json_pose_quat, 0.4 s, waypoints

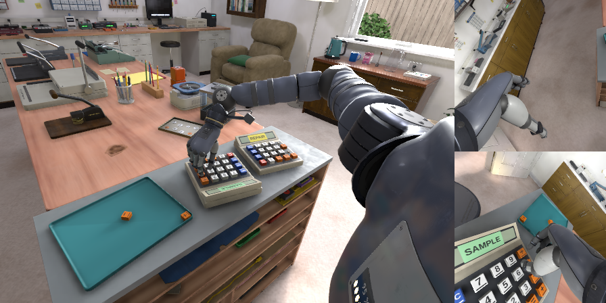R 407 -454 75, 0 0 -100, 40 92 -1, 14, tips 15 26 125, 15 67 126, 7 43 74, -10 40 66, -21 39 60. L 503 197 294, 0 0 -100, -100 0 0, 96, tips 15 12 123, 21 -106 124, 4 -106 125, -13 -107 122, -28 -104 102. Base. Camera 255 123 534, 13 -83 -55, -98 -19 6
{"right": {"position": [0.407, -0.454, 0.075], "rotation": [0.000, -0.205, -0.979, 0.003], "gripper": 0.014, "thumb": [0.015, 0.026, 0.125], "index": [0.015, 0.067, 0.126], "middle": [0.007, 0.043, 0.074], "ring": [-0.010, 0.040, 0.066], "little": [-0.021, 0.039, 0.060]}, "left": {"position": [0.503, 0.197, 0.294], "rotation": [0.000, -0.707, 0.707, 0.000], "gripper": 0.096, "thumb": [0.015, 0.012, 0.123], "index": [0.021, -0.106, 0.124], "middle": [0.004, -0.106, 0.125], "ring": [-0.013, -0.107, 0.122], "little": [-0.028, -0.104, 0.102]}, "base": [0.000, 0.000, 0.000]}

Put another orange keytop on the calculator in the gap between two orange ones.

{"right": {"position": [0.517, -0.343, 0.074], "rotation": [0.000, -0.061, -0.998, 0.001], "thumb": [0.015, 0.027, 0.124], "little": [-0.021, 0.039, 0.059]}}
